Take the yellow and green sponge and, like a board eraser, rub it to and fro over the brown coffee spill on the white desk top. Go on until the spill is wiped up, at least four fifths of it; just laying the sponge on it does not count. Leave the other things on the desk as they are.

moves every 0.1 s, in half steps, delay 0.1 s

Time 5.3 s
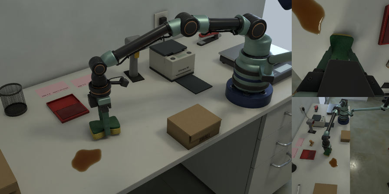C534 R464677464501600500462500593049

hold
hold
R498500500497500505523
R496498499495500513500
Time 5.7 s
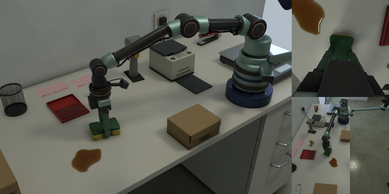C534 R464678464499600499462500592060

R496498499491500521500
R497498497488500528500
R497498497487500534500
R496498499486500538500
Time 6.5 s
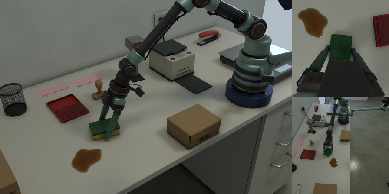C534 R463677464461591484462500592072

hold
hold
R500500500500500500476
hold
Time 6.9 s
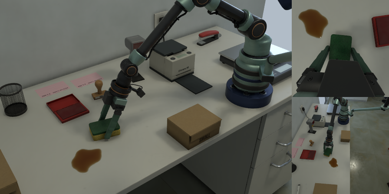C534 R463677464461591484462500592072

hold
R502502500500500500496
hold
hold
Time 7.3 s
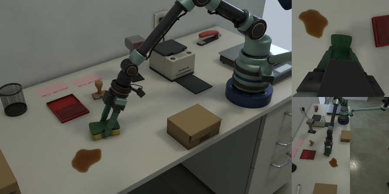C534 R463677464461590484462500592048

hold
hold
R484506490
R465510482
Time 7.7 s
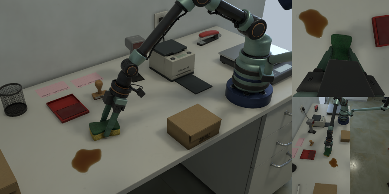C534 R461678463461591484462500592048

R450508475
R443506471500498500500
R437506468
R442504467
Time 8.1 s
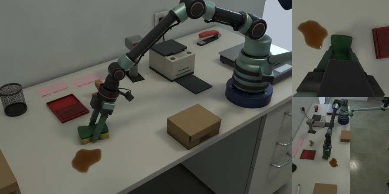C534 R450678457461591484461500592048

R468504467500496500500
R498504463500494500500
R521504449500490502500
R535506434500488500500
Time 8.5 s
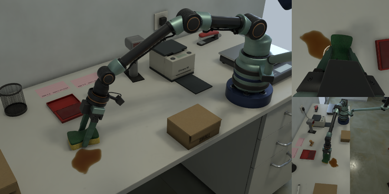C534 R447678449462591482457500590048

R543506425500486500500
R548504420500486500500
R547504422500486500500
R544506428500486498500
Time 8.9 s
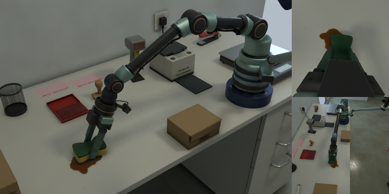C534 R456678434463590478448500586048

R537506440500488498500
R528504457500492500500
R511504486500498500500
R493504515500504500500
